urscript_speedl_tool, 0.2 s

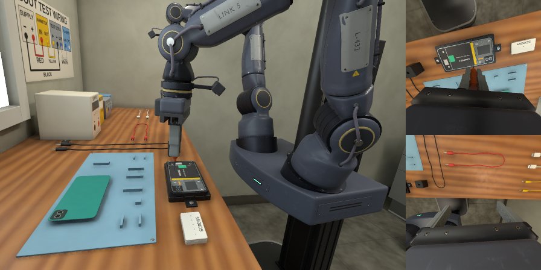R -123 15 942, 0 100 0, -32 0 95, 110. L -51 173 477, 0 100 0, -7 0 -100, 14. Camera 1085, 2 27 96, 100 -7 0

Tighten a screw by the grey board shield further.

speedl(in_tool([0.000, 0.000, 0.000, 0.00, 0.00, 0.00]), a=5) # right
rq_move(0) # right
speedl(in_tool([0.008, 0.040, 0.012, -0.01, -0.02, -1.80]), a=5) # left
rq_move(254) # left
